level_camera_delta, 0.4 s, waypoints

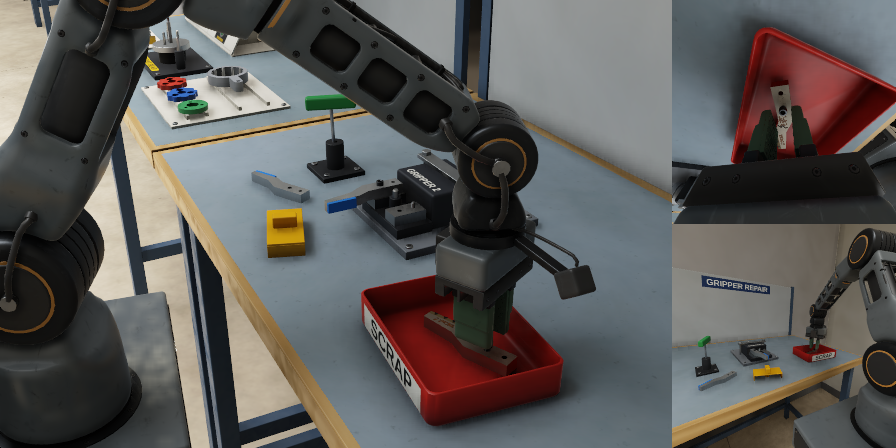R 130 464 668, 0 100 0, -64 0 -76, 21. Base. Camera 509, -2 46 89, 100 3 0

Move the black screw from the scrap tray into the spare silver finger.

R501510499500500500500 B500500500
